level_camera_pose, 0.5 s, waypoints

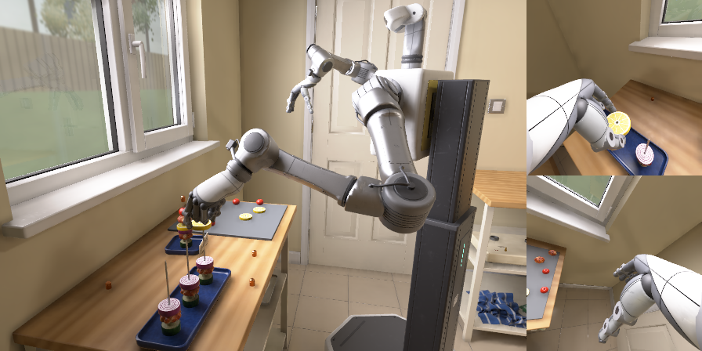R 165 107 1565, 0 100 0, -73 0 69, 104, tips 9 -10 133, 25 112 135, 7 113 135, -11 113 131. L -156 319 774, -29 91 30, 71 -1 70, 31, tips 13 -17 134, 17 -80 135, 7 -48 68, -11 -46 60. Base. Camera 536, 0 26 97, 100 1 0
R541527641500600500427500569104t500500500i500500500m500500500r500500500 L461580443471591530571499570031t500500500i500500500m500500500r500500500 B500500500

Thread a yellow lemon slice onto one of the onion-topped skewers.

L460582412468591527565500576016t501489499i501510498r500501500
